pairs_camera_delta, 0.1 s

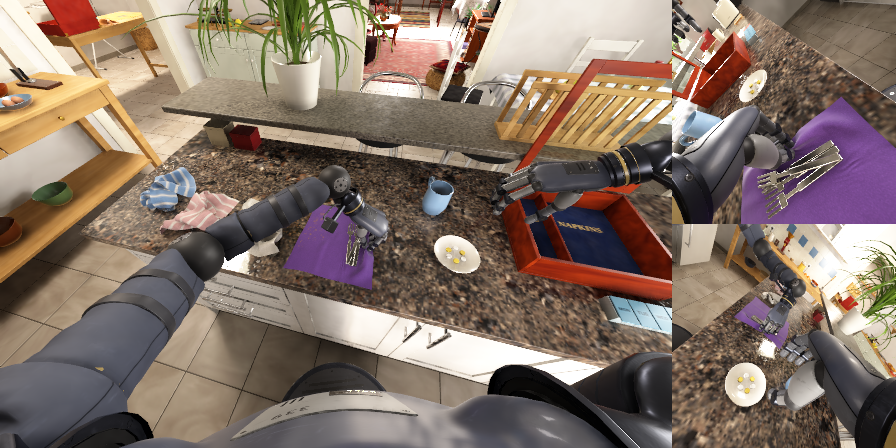R 371 -22 465, -19 57 80, -94 -33 1, 55, tips 15 11 124, 21 82 125, 4 82 125, -13 82 122, -28 84 109. L 93 61 626, 0 62 79, -96 -21 17, 0, tips 15 -36 126, 21 -50 125, 4 -50 126, -13 -48 121, -28 -50 109. Base. Head -6 52. Camera 544, 0 -62 -78

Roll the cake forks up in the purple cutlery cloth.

R: position x=+1 y=+0 z=+1 thumb thumb_x=+0 thumb_y=+0 thumb_z=+0 index index_x=+0 index_y=+0 index_z=+0 middle middle_x=+0 middle_y=+0 middle_z=+0 ring ring_x=+0 ring_y=+0 ring_z=+0 little little_x=+0 little_y=+0 little_z=+0 | L: position x=+0 y=+3 z=+4 rotation rx=-0.2 ry=+0.1 rz=-0.1 thumb thumb_x=+0 thumb_y=-8 thumb_z=-3 index index_x=-1 index_y=+2 index_z=-1 middle middle_x=+0 middle_y=+1 middle_z=-1 ring ring_x=+0 ring_y=+1 ring_z=+0 little little_x=+0 little_y=+1 little_z=+0 | base forward=+0 left=+0 turn_left=+0.0
